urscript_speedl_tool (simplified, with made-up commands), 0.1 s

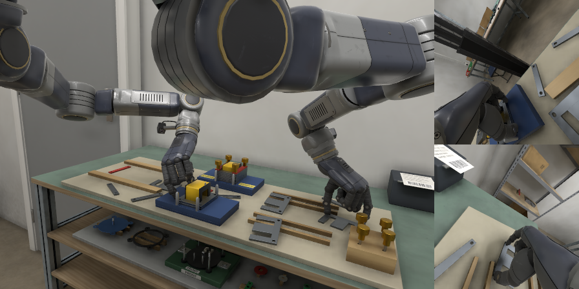R 313 299 608, 0 100 0, 75 0 -66, 42, tips 15 8 125, 15 85 126, 6 44 63, -10 41 57, -22 41 52. L -74 279 670, 30 94 -16, 47 0 88, 32, tips 15 -14 124, 15 -78 126, 6 -43 74, -10 -40 66, -22 -40 59. Base. Camera 329, 1 23 97, 100 -4 0

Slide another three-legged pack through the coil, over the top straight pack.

right: speedl(in_tool([0.001, 0.000, -0.019, 0.00, 0.00, 0.00]), a=5)
right: rq_move(183)
right: set_thumb([0.000, 0.000, 0.000])
right: set_index([0.000, 0.000, 0.000])
right: set_middle([0.000, 0.000, 0.000])
right: set_ring([0.000, 0.000, 0.000])
right: set_little([0.000, 0.000, 0.000])
left: speedl(in_tool([0.000, 0.001, -0.003, 0.00, 0.00, 0.00]), a=5)
left: rq_move(153)
left: set_thumb([0.001, 0.018, -0.002])
left: set_index([0.000, -0.019, 0.000])
left: set_middle([0.000, 0.000, 0.000])
left: set_ring([0.000, 0.000, 0.000])
left: set_little([0.000, 0.000, 0.000])
set_base([0.000, 0.000, 0.00])
